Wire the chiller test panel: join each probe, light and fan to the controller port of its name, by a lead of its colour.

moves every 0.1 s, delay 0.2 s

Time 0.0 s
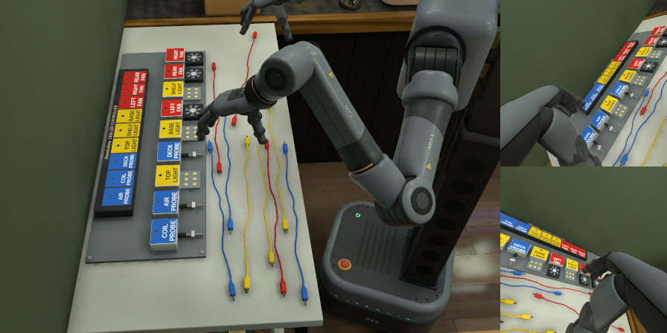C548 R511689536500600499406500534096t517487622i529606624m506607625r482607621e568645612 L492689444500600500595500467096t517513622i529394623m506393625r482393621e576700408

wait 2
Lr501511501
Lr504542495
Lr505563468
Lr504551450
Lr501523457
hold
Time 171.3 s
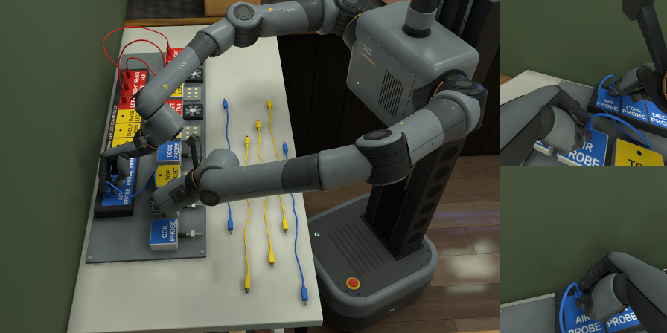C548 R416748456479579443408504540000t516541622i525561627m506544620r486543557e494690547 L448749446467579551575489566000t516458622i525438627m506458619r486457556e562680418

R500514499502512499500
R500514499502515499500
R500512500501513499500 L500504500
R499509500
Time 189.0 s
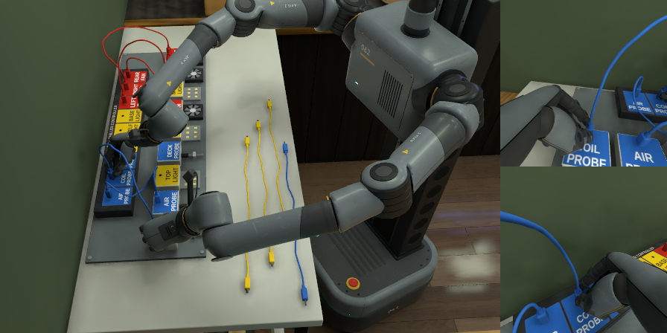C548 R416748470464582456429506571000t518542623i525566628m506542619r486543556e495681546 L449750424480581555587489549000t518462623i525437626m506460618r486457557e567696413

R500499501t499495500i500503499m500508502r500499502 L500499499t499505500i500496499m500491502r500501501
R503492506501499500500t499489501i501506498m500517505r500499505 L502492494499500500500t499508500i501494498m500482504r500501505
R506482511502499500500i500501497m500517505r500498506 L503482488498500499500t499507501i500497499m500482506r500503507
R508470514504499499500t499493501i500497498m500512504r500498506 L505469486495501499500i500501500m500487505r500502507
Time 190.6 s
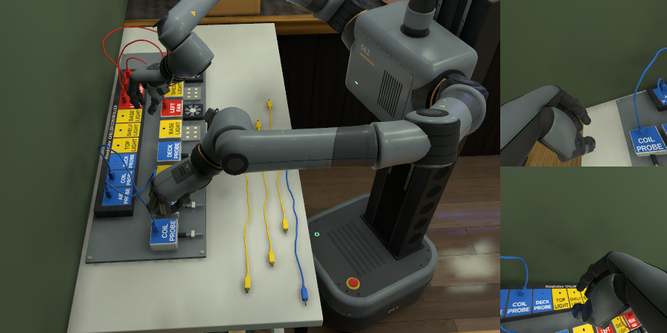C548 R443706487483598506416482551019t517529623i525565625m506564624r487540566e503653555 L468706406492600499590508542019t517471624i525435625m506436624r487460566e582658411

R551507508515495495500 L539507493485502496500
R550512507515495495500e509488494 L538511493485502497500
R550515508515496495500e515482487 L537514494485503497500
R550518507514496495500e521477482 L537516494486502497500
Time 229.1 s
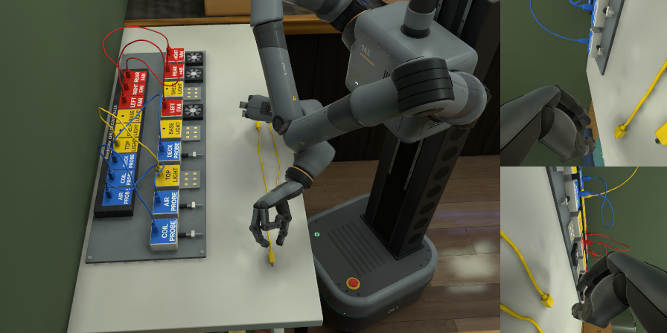C548 R506749525492561579402480505019t517529624i525565625m506565625r487541566e510653534 L514748414504562422596519520019t517471623i525435625m506435625r487460567e573646427

hold
L500499500500500500500
hold
hold
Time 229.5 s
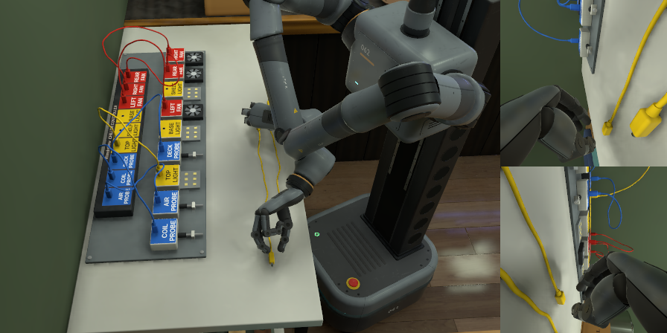C548 R507751525491560579402481504019t517529624i525565625m506565625r487541566e509656532 L515751414504561421596519519019t517471623i525435625m506435625r487460567e570648428

L500500501e503505491
L500500501e508512481
R500500500 Le511516476
Le509513482
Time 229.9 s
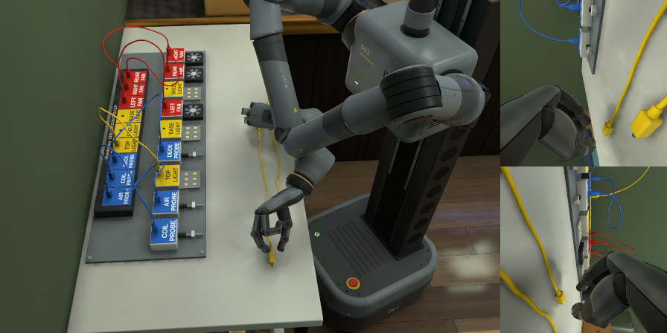C548 R507751525491560579402481504019t517529624i525565625m506565625r487541566e509656532 L515751415504561421596519520019t517471623i525435625m506435625r487460567e572650424

L499499500
hold
hold
hold
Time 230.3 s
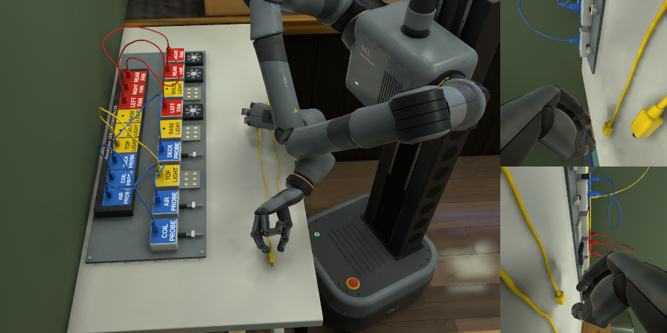C548 R507751525491560579402481504019t517529624i525565625m506565625r487541566e509656532 L515751414505561421596519520019t517471623i525435625m506435625r487460567e574653419

hold
R500504500 L500504500500501500500
R500507500 L500507501
R500511500500499500500 L500511502
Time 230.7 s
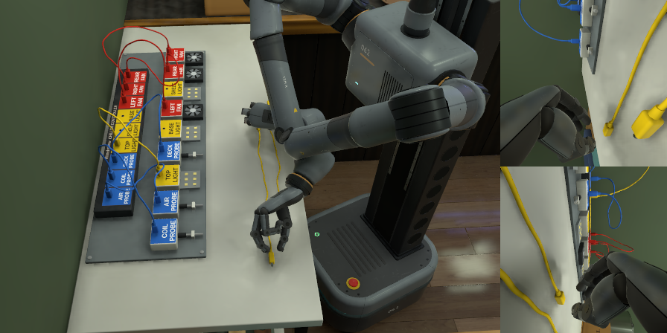C548 R507752525491560579402481504019t517529624i525565625m506565625r487541566e509656532 L515751414504561421596519519019t517471623i525435625m506435625r487460567e574654420

R500513500 L499513502
R500512500 L499512501
R500510500 L500510500
R500508500 L501508500
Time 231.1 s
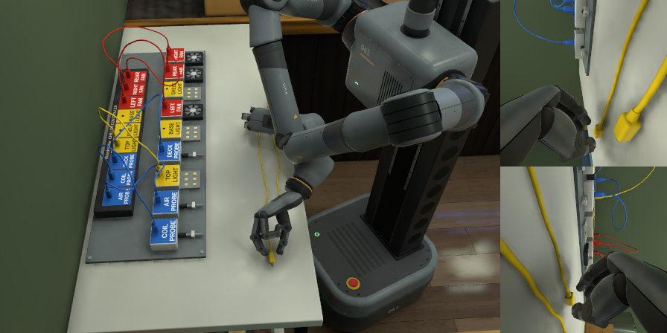C548 R507757525491560579402481503019t517529624i525565625m506565625r487541566e508660529 L514756415504560420596519519019t517471623i525435625m506435625r487460567e571657420

R501506500t500503500i500496500m500497500 L500506500t500498500i500503500m500504500
R501504500t500506500i499494500m500495500 L500504500t500496500i499506500m500506500
R500503500i499493500m500495500 L500503500m500506500
Rt500506500i499491499m500494500 Lt500496500i499507499m500506499
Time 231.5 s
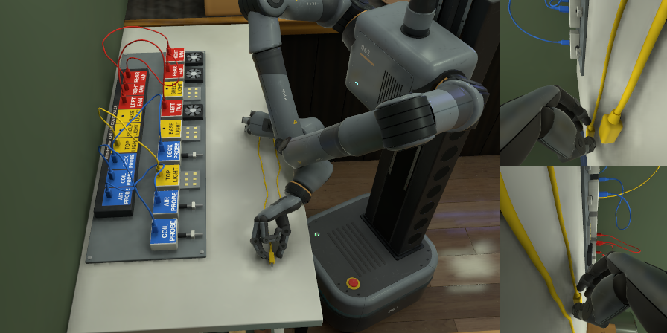C548 R507759524491560579402480503017t516530624i525564625m506563625r487541566e508662528 L514759415504560420596519519016t517470623i525437625m506437625r487460567e569659420

Rt500505500i499490499m500494500 Lt500496500i499508499m500506499
Rt500505500i499489499m500494500 Lt500496500m500506500
R501504501500500498500t500500499i499494498m500494499 Lt500501500i500503499m500505500
Rt501505498i499492497m500499499 Lt500497499i500505498m500500499r500500499
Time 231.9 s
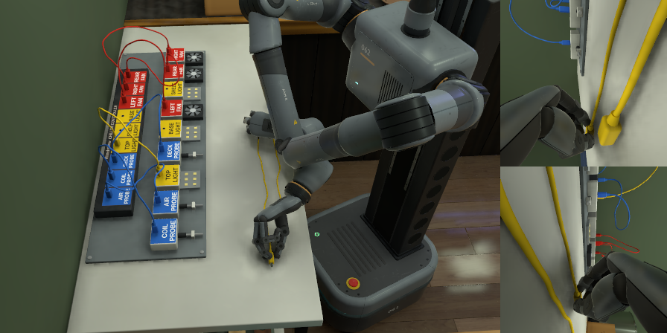C548 R507759524490560579402479503006t516536624i525561627m506555625r487541566e508662528 L514759415503560420596520519006t517466624i525440626m506446625r487460567e569659420

Rt502510497i499490496m500499499r500500498 Lt501492497i499507497m500500498r500500497
Rt502513496i499487496m500499499r500500497 Lt501489496i499509497m500500498
Rt501511497m500498499 L501502500t501491497m500502499r500500497
R501501501r500500497 L501500500r500500497
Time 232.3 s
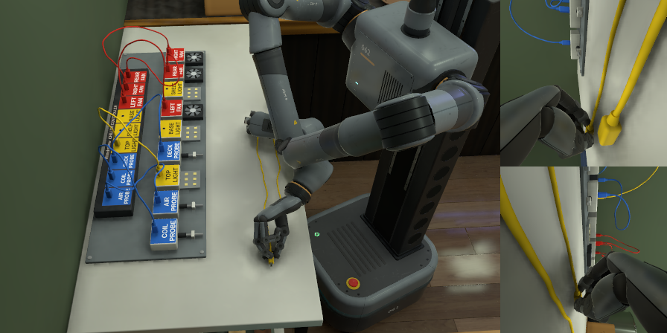C548 R507759524490560580402480503003t517538623i525562627m506553624r487541565e508662528 L514759415503560420596520518003t516464623i525440625m506447623r487460565e569659420

R501499501r500500497 L501497500t502493498r500500497
R501493501 L501492500i499510497r500500497
R501487501r500500497 L500486500t502496499i499508497m500499500r500500497
R500482500t503507498i499489497m500502501 L500482501
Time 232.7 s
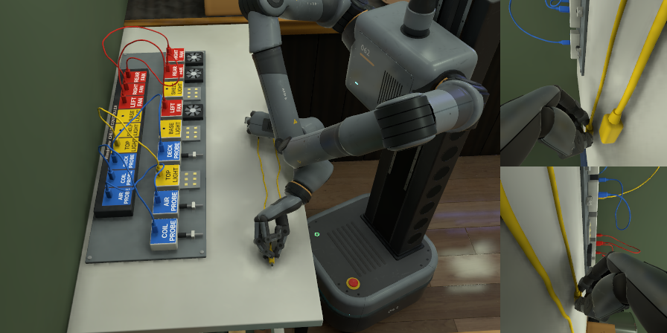C548 R507758524491560579402481503002t515538624i525561626m506552623r487541561e508661529 L514758415504560420596519519002t516464623i525441625m506449623r487460561e570658420

R500480500r500501497 L500481501i499507498r500499498
R500486500t503508498 L500487500t502497500i500505499m500498501
Rm500499499 Lr500498500
Rt502506498i499491497m500500499r500501500 Lm500499501r500499501
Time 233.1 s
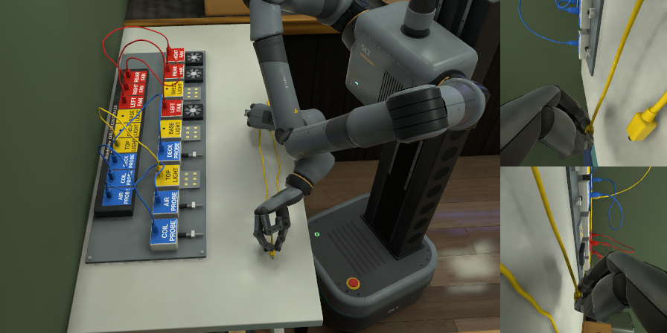C548 R507751525491560579402481503003t516537624i525560627m506553624r487541558e509655532 L514750415504561421596519519005t517466623i525441625m506447623r487459558e574653420

Ri499492497r500500501 Lt501495499
Rt503507498r500500502
Rm500500501
R498496501498501501500t503512497i499490497m500498500 L499496502t501490497i499507498m500502499r500500501
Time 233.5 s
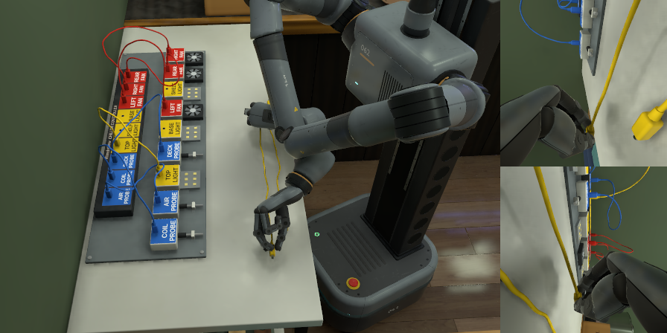C548 R507751524491560579402481503004t516536624i525559626m506553623r487542559e509655532 L514751415504561421596519519006t517466624i524442625m506446624r487458559e574653420

R492489502494503503500t504519493i499487495m500495497 L495489505502500501500t502484494i499510496m500506497
R485482504490506505500t504523491i499484494m500493496r500500499 L491482509505499502500t503480492i499512495m500507496r500500499
R479477507487508506500t505524490i499482493m500494497r500501498 L489477514506498503500t504482493i499513495r500499498
R475474508486509507500t506526488i498479492m500494497e503476539 L486474516506497503500t504478491i498518493m500505498
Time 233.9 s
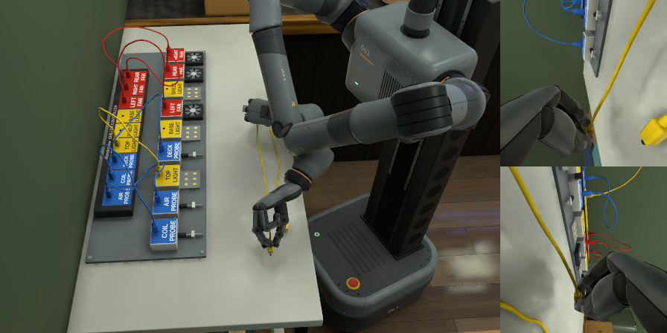C548 R503747525492566575403478509000t515539623i525560626m506549621r487542559e509651538 L512747417503563423596519520001t516463622i525441625m506451621r487458560e576651420

R473474508485509507500t507530486i498477491m500493496r500501498e505478540 L485474517507497503500t505475489i498521491m500505498r500499498
R472475507485509507500t507529486 L484474518507497503500t506474488i498522491m500507496
R470476507485509507500i498476490 L483476519507497503500
R469477508485509507500i498475490m500493496 L482477520507498502500
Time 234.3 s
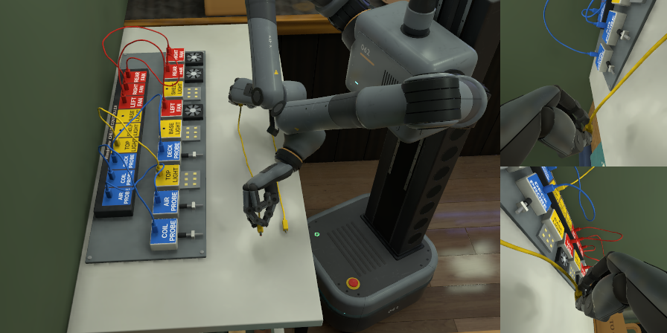C548 R492736528494580559408472528000t515540623i525561626m506548621r486543557e511642556 L506736424504571430594521526000t515461622i525440626m506453620r486457557e578647421

R468478509485509507500 L482477521507498502500i498523491m500506497
R467479509485509507500 L481478521507497503500
R465480509485509508500 L480479522507497503500
R464481509485509508500 L480480523507498503500
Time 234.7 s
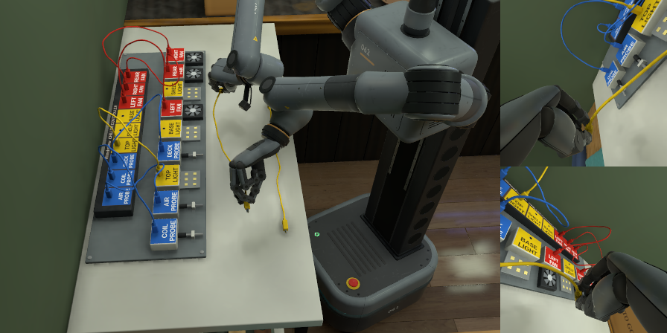C548 R478727531492591541416472546000t515540623i525561627m506547621r486543557e513640573 L498726434504578438592522532000t516461622i525440626m506454620r486457557e577645424

R464482509485509507500 L479482523507498503500t507473488i498524490m500506496
R463484509485509507500e500512527 L479483524507497503500
R462486509485509507500e499514524 L479485524507497503500
R460488510485509507500t508532483i498473488m500491495e498515521 L478486525507498503500t506480493i498521492m500504499r500500499
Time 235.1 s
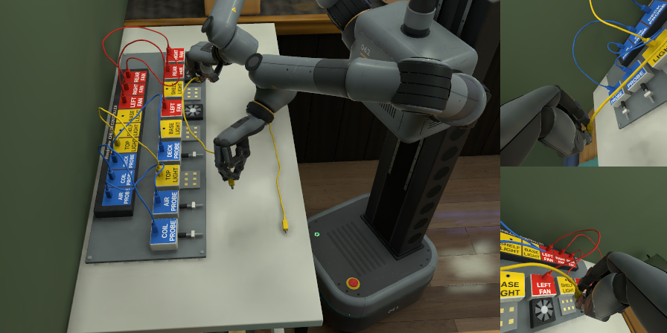C548 R462719534486597521426476563000t515540623i525561627m506547621r486543557e514643585 L489719444503584446590522538000t516461622i525440626m506454620r486457557e573644429

R460489510485509508500t508532484m500492495e497516518 L477488526507498503500t505484495i498519493m500502500
R460491509485510508500e496514513 L477490526507497503500t505483494
R459494509485510507500t509536480i498470486m500490493e497511508 L477493525507497503500
R458498508485509507500t510539477i497468485m500488493e496509504 L476495525507498503500t506477491i498520492m500504497
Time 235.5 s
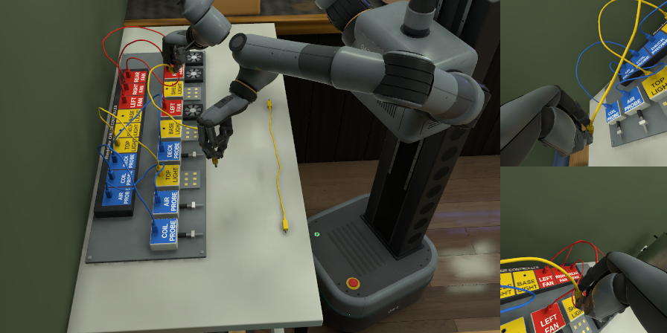C548 R445715537478597501438485577000t515540623i525561627m506547621r486543557e513649593 L479714455501589455587521544000t516463623i525441626m506454621r486457556e566646435

R458502507485509508500t508540476i497470486e494509500 L476498525508498503500t506479492i498519493m500503498
R458508504485509508500e492509496 L477502522507498504500i498519492
R459515501485509508500i497469486m500488492e489510491 L477507518507497504500t505482493i498518493m500502499
R464525494485509507500 L479511511507498503500
